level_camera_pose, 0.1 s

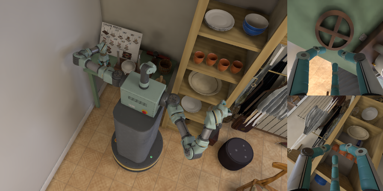R 590 1202 710, 59 56 59, -75 11 65, 30, tips 0 -23 147, 20 11 147, -20 11 147. L -274 1641 1406, 0 100 0, 72 0 69, 43, tips 0 17 147, 31 -18 147, -31 -18 147. Base. Camera 1713, 5 84 55, 100 -6 0
R648800427559556559425511565030t500500500i500500500m500500500 L432910602500600500572500569043t500500500i500500500m500500500 B500500500

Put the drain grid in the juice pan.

R648800427559556559424511565030i500501500m500501500 L431907604500600500573500568050t500517500i499501500m501500500
